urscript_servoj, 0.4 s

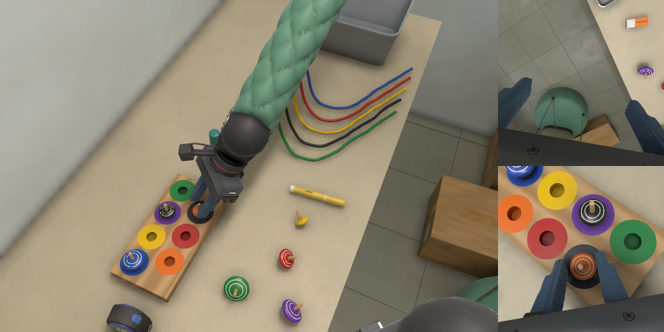R joints -51 130 20 101 80 -27 53, 853 -495 53, 50 0 -86, 0 -100 0, 34. L joints 100 25 -85 94 100 -99 70, 780 -19 303, 0 0 -100, 0 -100 0, 110. Torso joints 594. Camera 941 -3 849, -22 -55 -81, -92 38 -1
servoj([-0.8841, 2.2732, 0.3516, 1.7625, 1.3972, -0.4733, 0.9330]) # right
rq_move(177) # right
servoj([1.7510, 0.4343, -1.4804, 1.6434, 1.7404, -1.7195, 1.2297]) # left
rq_move(0) # left
set_torso([0.594])

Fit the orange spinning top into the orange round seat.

servoj([-0.8851, 2.2737, 0.3525, 1.7607, 1.4024, -0.4728, 0.9288]) # right
rq_move(255) # right
